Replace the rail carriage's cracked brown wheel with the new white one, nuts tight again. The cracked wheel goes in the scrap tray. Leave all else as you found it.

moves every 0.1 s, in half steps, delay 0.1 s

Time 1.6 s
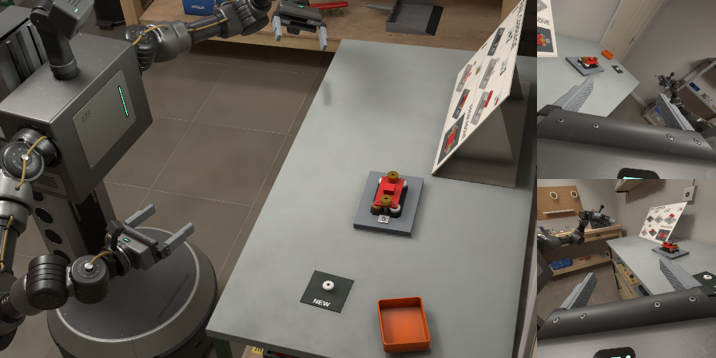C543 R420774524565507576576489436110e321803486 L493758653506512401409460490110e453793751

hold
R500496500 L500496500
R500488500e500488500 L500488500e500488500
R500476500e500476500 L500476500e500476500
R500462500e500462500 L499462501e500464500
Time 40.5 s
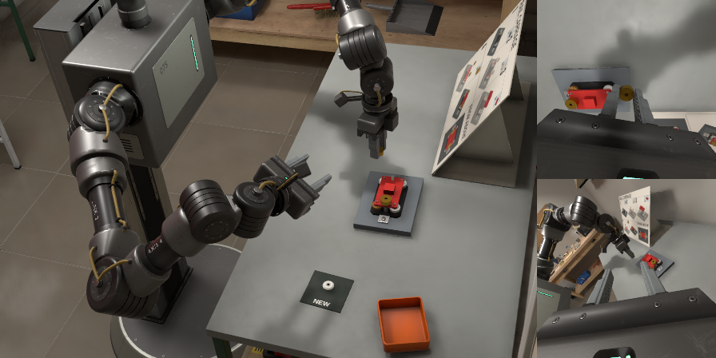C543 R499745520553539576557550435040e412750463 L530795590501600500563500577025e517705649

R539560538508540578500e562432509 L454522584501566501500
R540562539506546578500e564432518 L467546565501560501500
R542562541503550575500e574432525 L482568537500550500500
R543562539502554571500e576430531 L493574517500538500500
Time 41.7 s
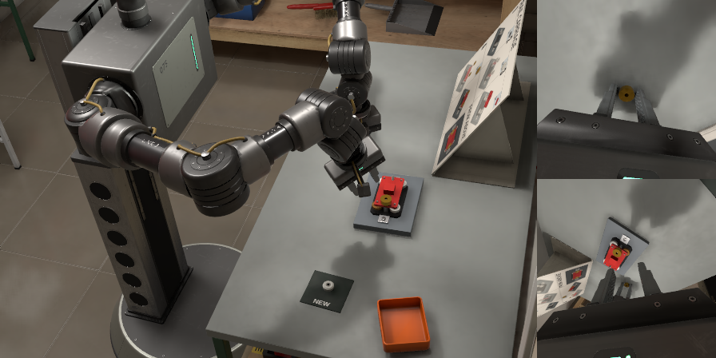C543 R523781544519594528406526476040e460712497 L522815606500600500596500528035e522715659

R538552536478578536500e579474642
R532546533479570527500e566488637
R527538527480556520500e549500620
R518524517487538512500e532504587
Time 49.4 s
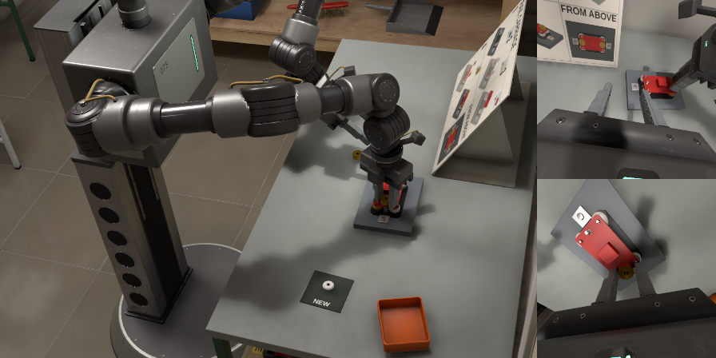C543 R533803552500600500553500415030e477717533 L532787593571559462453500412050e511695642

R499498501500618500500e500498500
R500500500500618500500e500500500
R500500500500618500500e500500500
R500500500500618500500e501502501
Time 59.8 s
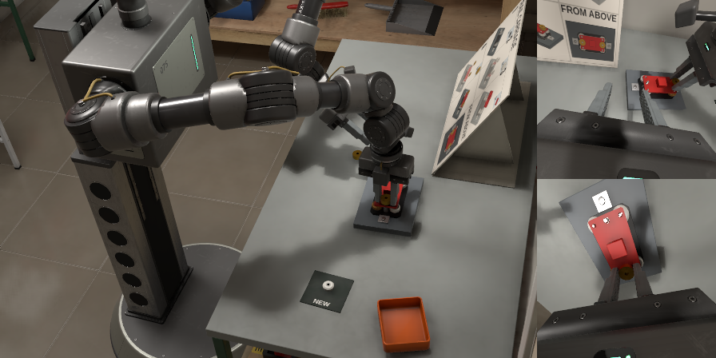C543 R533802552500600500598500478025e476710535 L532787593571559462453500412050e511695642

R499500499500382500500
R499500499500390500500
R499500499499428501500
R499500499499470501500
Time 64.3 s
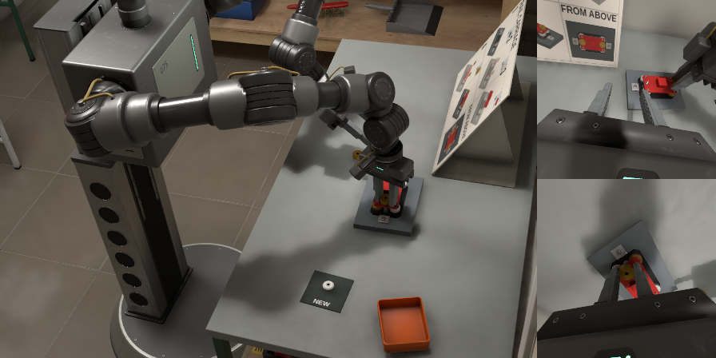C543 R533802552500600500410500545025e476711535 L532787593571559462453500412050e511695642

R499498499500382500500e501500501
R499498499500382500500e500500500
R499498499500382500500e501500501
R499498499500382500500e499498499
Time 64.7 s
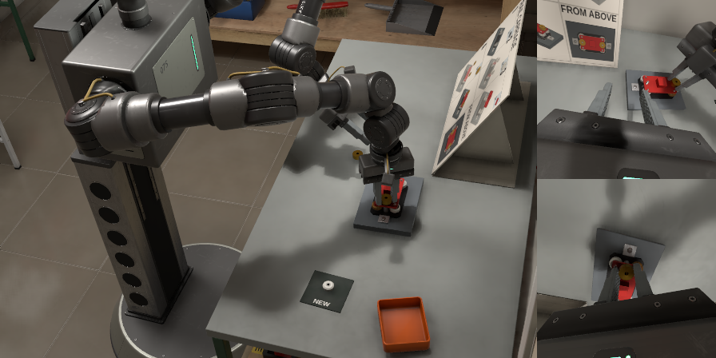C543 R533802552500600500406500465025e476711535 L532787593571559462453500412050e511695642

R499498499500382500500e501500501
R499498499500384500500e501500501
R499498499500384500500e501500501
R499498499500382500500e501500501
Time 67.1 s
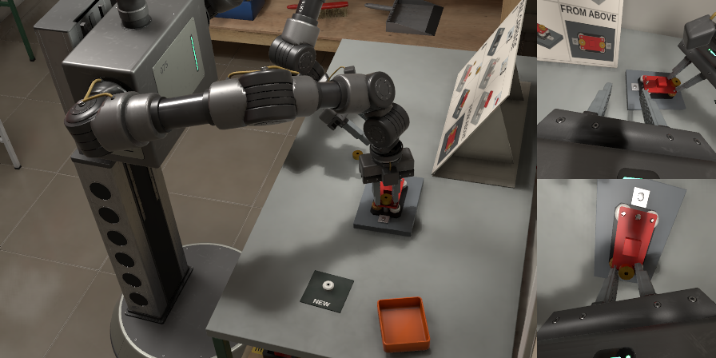C543 R533802552500600500600500491030e476712534 L532787593571559462453500412050e511695642

R499498501500616500500
R500500500500616500500
R500500500499618501500e503518500
R500500500499618501500e500506500
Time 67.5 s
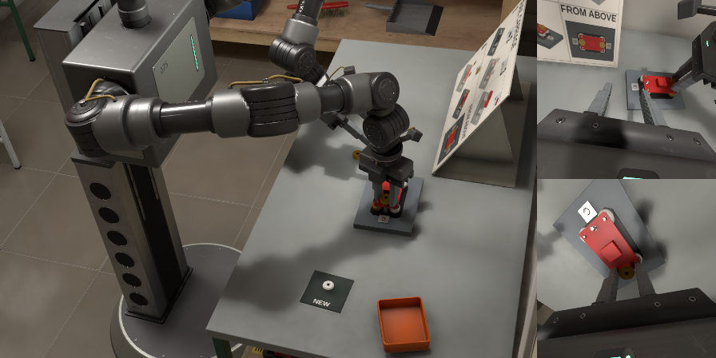C543 R533802552500600500561500421030e477716533 L532787593571559462453500412050e511695642

R500500500500618500500e501496504
R500500500500618500500
R500498500499618499500e500500500
R500500500499616499500e500498500
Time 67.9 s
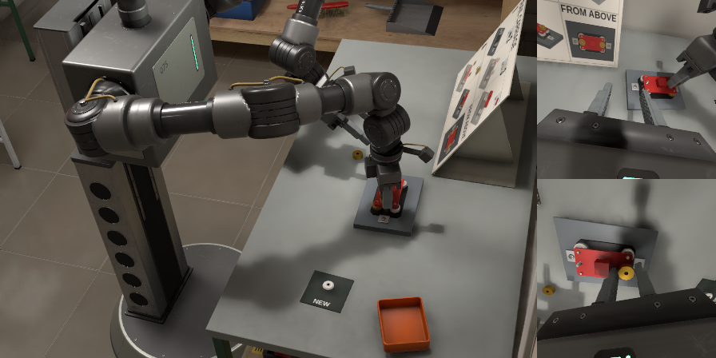C543 R533802552500600500483500401030e477717533 L532787593571559462453500412050e511695642

R499500501500616500500e500492503
R499500501500616500500e499498499
R500498500500618500500e500502500
R499500499500618500500e500504497
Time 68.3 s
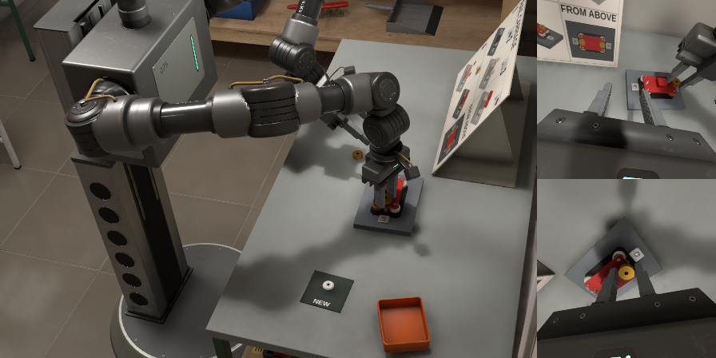C543 R533802552500600500417500444030e477716533 L532787593571559462453500412050e511695642

R500500500500618500500e500500500
R500500500500618500500e501498504
R500498500500618500500
R500498500500618500500e501502501
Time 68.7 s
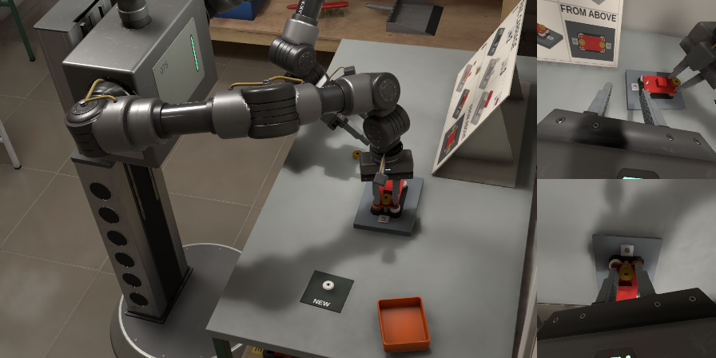C543 R533802552500600500403500523030e477717533 L532787593571559462453500412050e511695642

R500500500500616500500e500494503
R499500501500616500500e500492503
R499500501500618500500e500500500
R500500500500620500500e501504501
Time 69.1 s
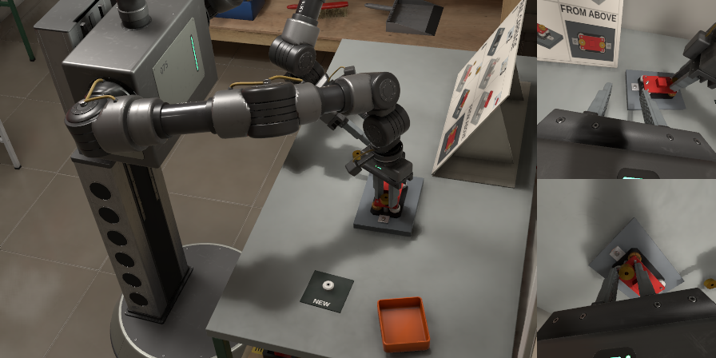C543 R533802552500600500450500587030e477716533 L532787593571559462453500412050e511695642

R500500500500618500500e501504501
R500500500500616500500
R499500499500602500491e501506499
R499500499500526500500
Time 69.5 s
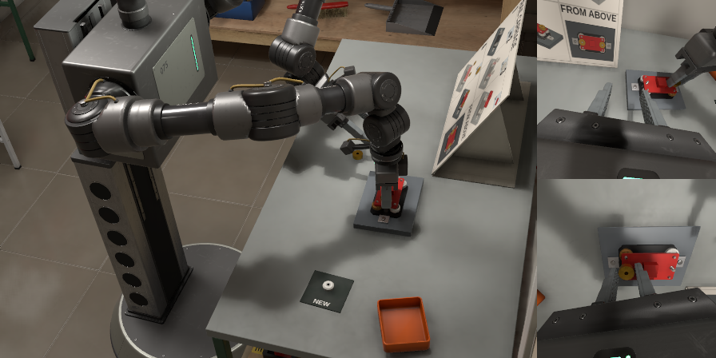C543 R533802552500600500527500596030e477718533 L532787593571559462453500412050e511695642

R500500500500442500500
R500500500500394500500e495472507
R500500500500382500500
R499500499500380500500
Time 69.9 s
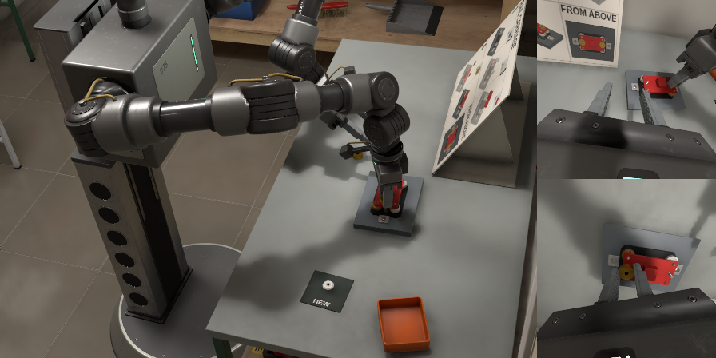C543 R533802552500600500472500596025e476713534 L532787593571559462453500412050e511695642

R499500499500382500500
R499500499500384500500e500492503
R499500499500382500500e503502503
R499500499500382500500e501504499
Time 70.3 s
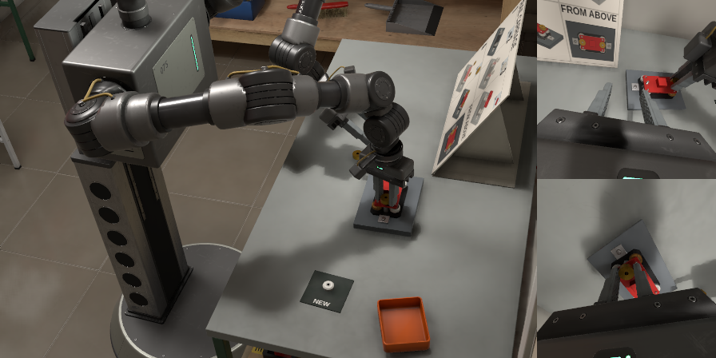C543 R533802552500600500410500545025e476710535 L532787593571559462453500412050e511695642

R499500499500384500500e500500500
R499500499500382500500e500500500
R499500499500382500500e501498504
R499500499500382500500e501500501
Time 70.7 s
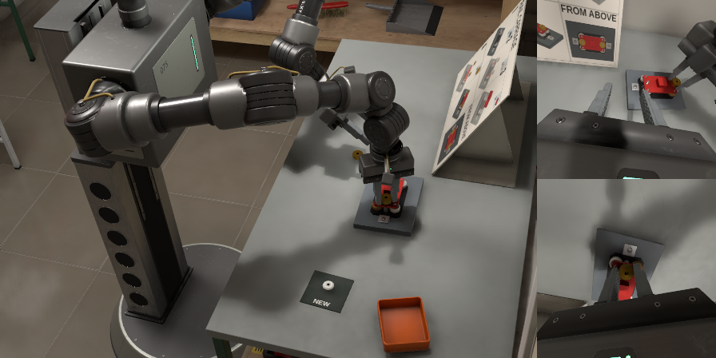C543 R533802552500600500406500465025e476710535 L532787593571559462453500412050e511695642

R499500499500382500500e501502501
R499500499500382500500e500500500
R499500499500382500500e500502500
R500500500500382500500e501502501
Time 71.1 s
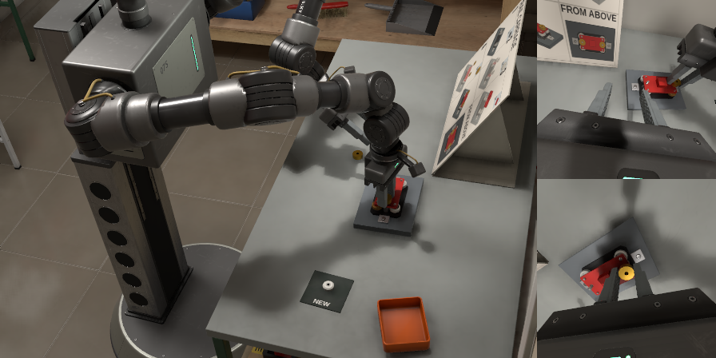C543 R533802552500600500461500408025e476710535 L532787593571559462453500412050e511695642

R500500500500380500500e501502501
R500500500500380500500e500500500
R499500499500380500500e500500500
R499500499500382500500e501500501
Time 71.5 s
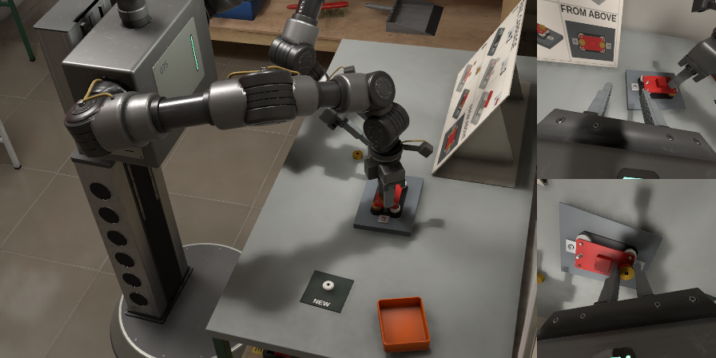C543 R533802552500600500541500409025e476710535 L532787593571559462453500412050e511695642

R499500499500382500500e500498500
R499500499500382500500e500498500
R499500499500382500500e501500501
R500500500500382500500e501502501
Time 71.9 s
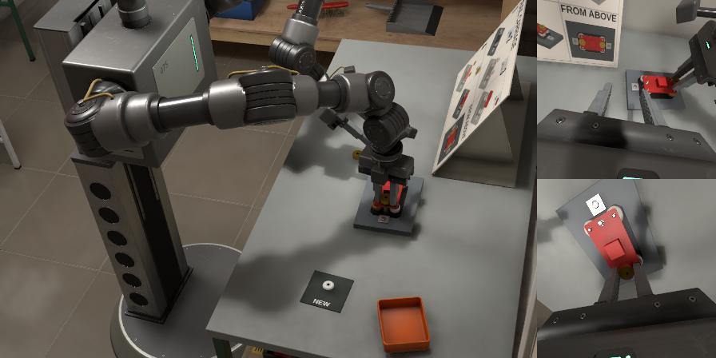C543 R533802552500600500595500468025e476710535 L532787593571559462453500412050e511695642

R500500500501382501500
R500500500500382500500
R500500500500388500500
R499496501500428500500
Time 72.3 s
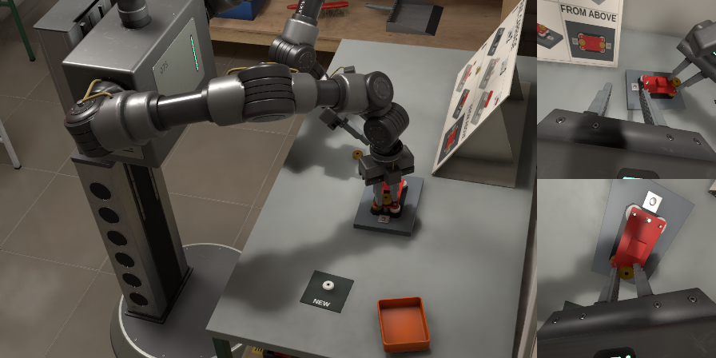C543 R533802552500600500589500546025e475707536 L532787593571559462453500412050e511695642

R499494501
hold
hold
R500498500
hold
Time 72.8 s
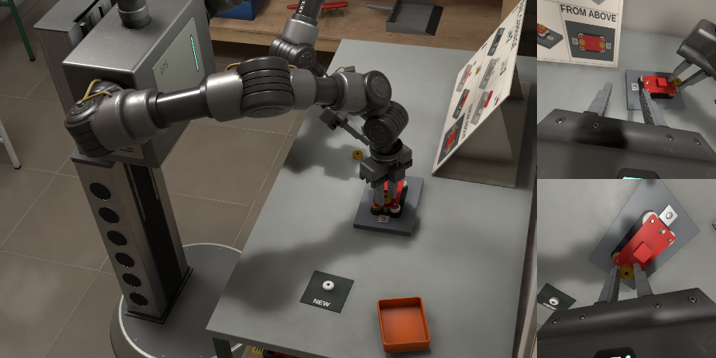C543 R533801552500600500582500557025e475706537 L532787593571559462453500412050e511695642

hold
R500480500
R499462496500502500500 L499500496
R493458471500518500500 L500504479500496500500
R488470441500536500500 L500508455501492501500
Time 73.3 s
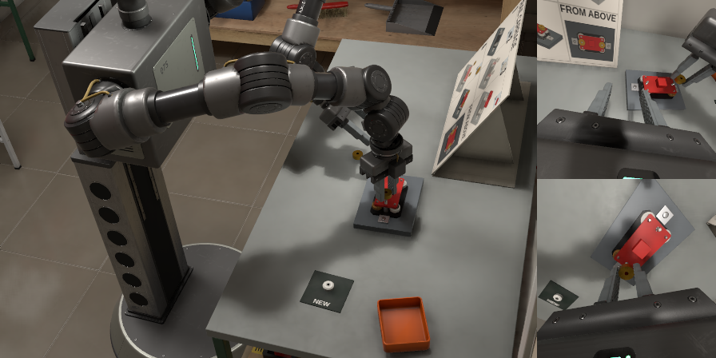C543 R533795551500600500584500554025e474702535 L532788592571559462453500412050e510695640

R484488410500554500500 L501512424501486504500
R482500390500566500500 L503516401501482504500
R481508386500572500500e480522418 L503518395503482503500e458530411
R481508386499574501500e479530420 L502516404501484501500e456530418
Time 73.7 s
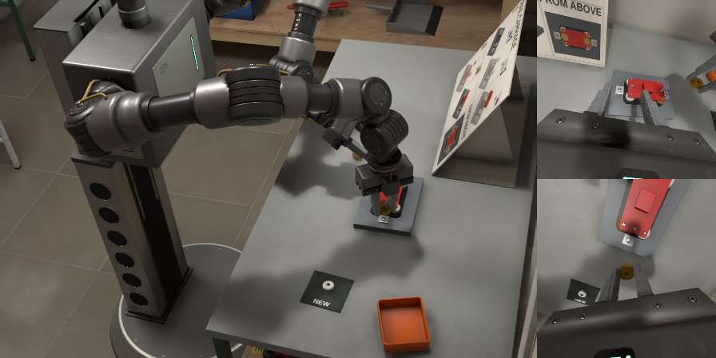C543 R530794531500600500599500514025e470703521 L533791574573561471463500407050e504700625

R478508388499572501500 L501510429501488501500
R478512391499572501500 L501506456499492501500
R484534413500572500500 L500504482500496500500
R488560436500570500500 L500502494500498500500
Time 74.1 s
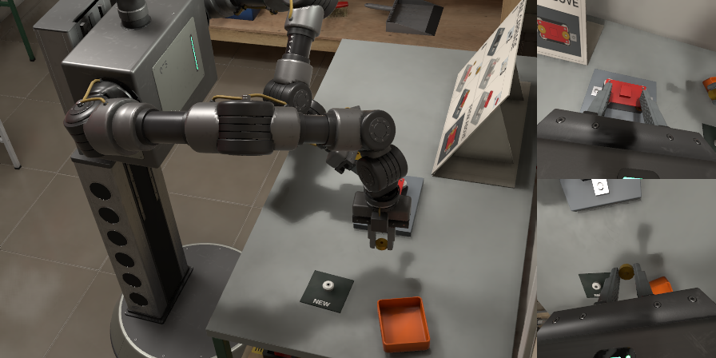C543 R526798509500600501593501464025e466709508 L533793564575562476469500405050e499704616

R495578464497558500500
R499574487497542500500
R500556500499524499500
R500534503
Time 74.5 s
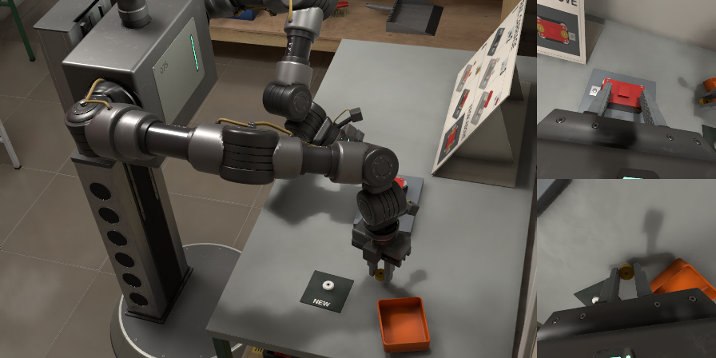C543 R525812505499600500577500436025e467721505 L533793563575562476470500405050e499704616

R499514501 L499498501
R499506501500498500510
R500500500500500500509
hold
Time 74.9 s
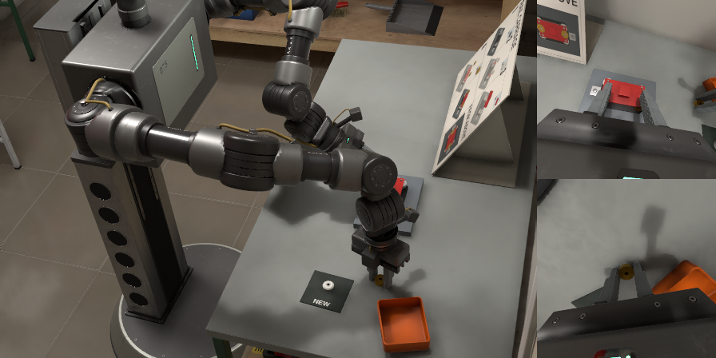C543 R525814505500600500577500436035e467722505 L533793563575562476470500405050e499704616

hold
hold
hold
R500478500 L519508494500500500486e516518512
R500456500500502497500 L536518489e529536520
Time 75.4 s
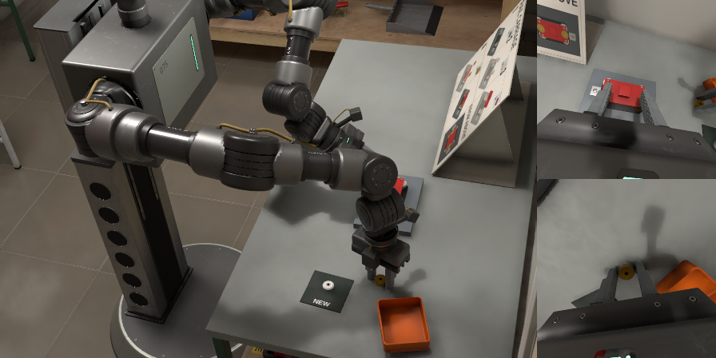C543 R525813505500600500576500436034e467721505 L534793563575562476470500405050e500705617

R501444501497518484500 L533528492e526544514
R500448503496536469506 L514530495e518544505
R497454500498548459500 L500530497
R497460500501552453500 L497528497
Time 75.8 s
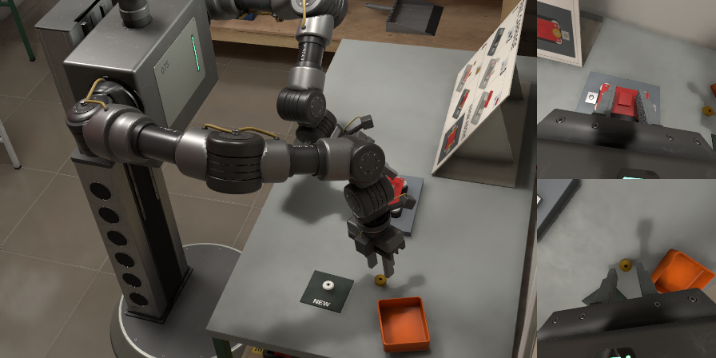C543 R525803505517598496560486422040e457714493 L538799562575562477470500405036e504713619

R499466501506552449500 L500518500
R501468504510550448500 L501508501500500500480
R498470504513548448500
R497468503516546448500
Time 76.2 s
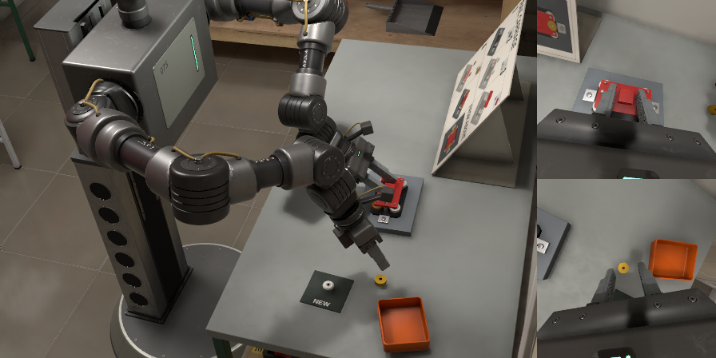C543 R525796506548587490522476405040e444716480 L538801562575562477470500405024e504715618

R497468503520544447500
R497468503523540447500
R497470503524534452500e458532468
R496474501522528459500e465526475 L499500501500500500504
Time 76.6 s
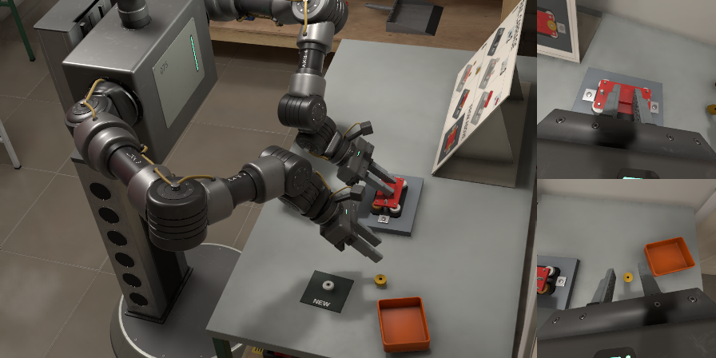C543 R524790506572568484488490401040e435722472 L538801562575562477470500405023e504715618

R497482500516518470500
R499492501508510482500
hold
R500498503
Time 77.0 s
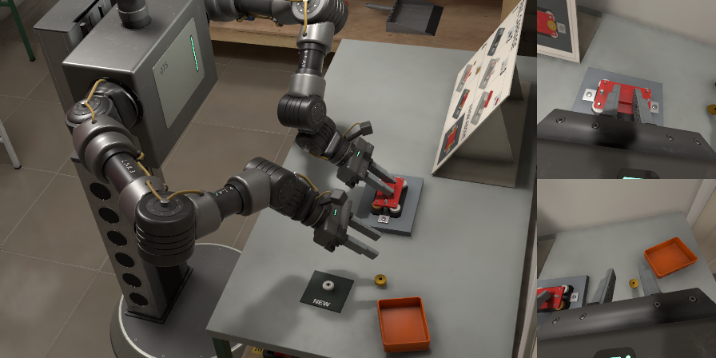C543 R524787506580558482478500403040e431725470 L538801562575562477470500405023e504715618

hold
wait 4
L500490500
L500478500
R500498500 L501470501
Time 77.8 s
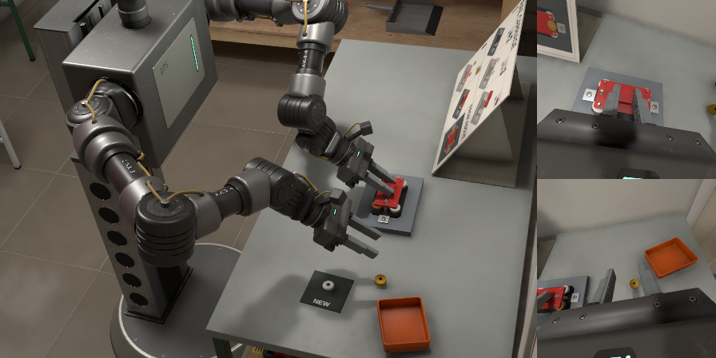C543 R524787506580558482478500402040e431725470 L538800562575562477470500405023e504714618

R500498503 L500468503
R502502520500498500500 L501460510
R505508541501494501500 L506450522499502499500
R506512570501492504500 L516462553497508497500
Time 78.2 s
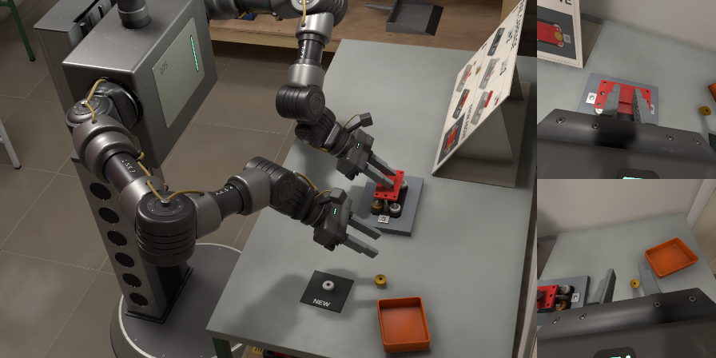C543 R524788508580558483479500402040e434725471 L538793563575562476470500405023e505708622

R508516592501490504500 L522478582497512497500
R510518610500488503500e574496552 L527490599497512497500e544472597
R511520611500486503500 L527492599497512497500e541476603
R510518610500486503500 L522494590499512496500e537484604
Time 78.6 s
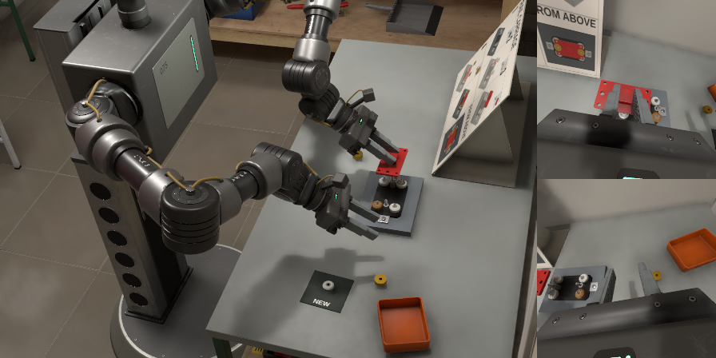C543 R525791527579560489487500401040e447725481 L543788579574560470462499407023e513702640

R507520607501486504500 L518494577500510497500
R506516599501488504500 L514494557500508497500
R507514583500490503500 L511496539e519512563
R505510557500492503500 L505498517e512512535
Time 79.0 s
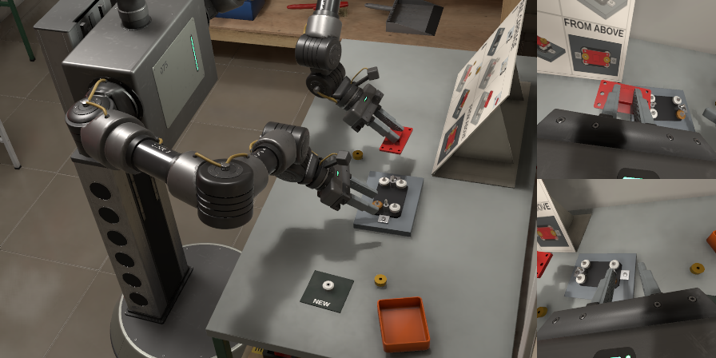C543 R527795548578562496495500400040e459726493 L546787593573558464456500410023e518702657

R502506533 L501500504e505508512
R501500513
hold
hold
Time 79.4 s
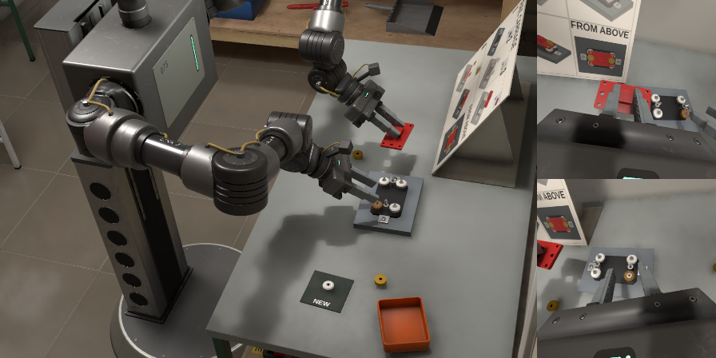C543 R527796554578563499498500400040e462726497 L546787594573558464456500410023e519703659

R499500501
hold
hold
hold
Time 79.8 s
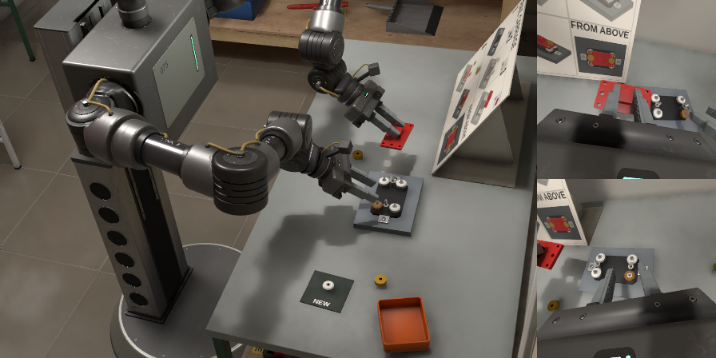C543 R527796554578563499498500400040e462727497 L546787594573558464456500410023e519703659

R508516500500500500493
R517532501
R517540501
R508536500500498497500
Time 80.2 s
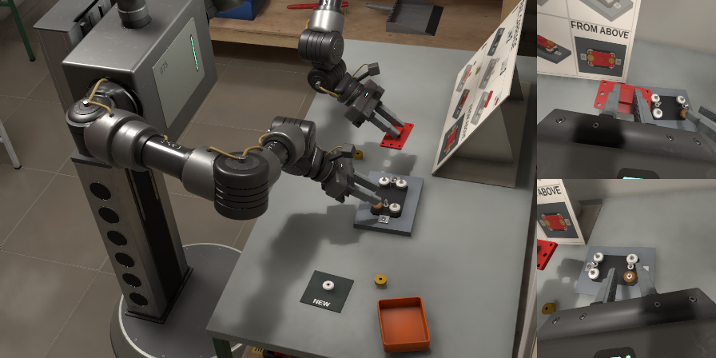C543 R530801554578563498498500400033e462731497 L546787594573558464456500410023e519703659

R501530501
R497526500
R499516501500500500500
R500506500
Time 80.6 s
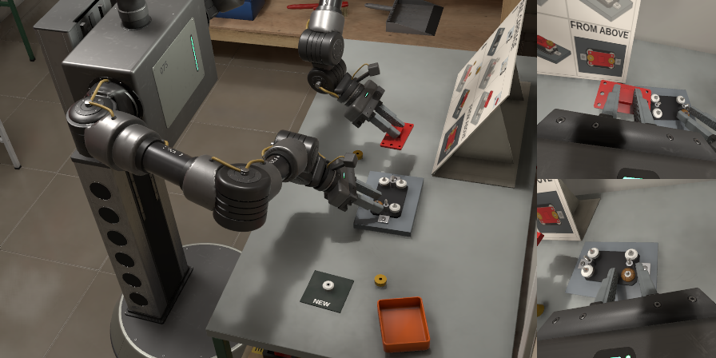C543 R530806554578562499499500400033e461736496 L546787594573558464456500410023e519703659

hold
R500498500500500500485
hold
hold
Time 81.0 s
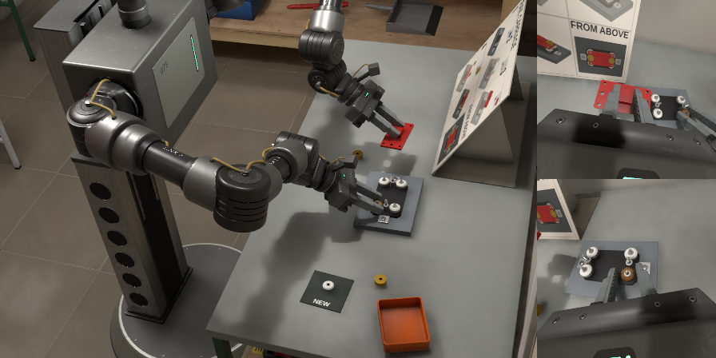C543 R530806554578562499499500400023e462736496 L546787594573558464456500410023e519703659

hold
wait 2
R499486501
R499472501
R499460501e503464506
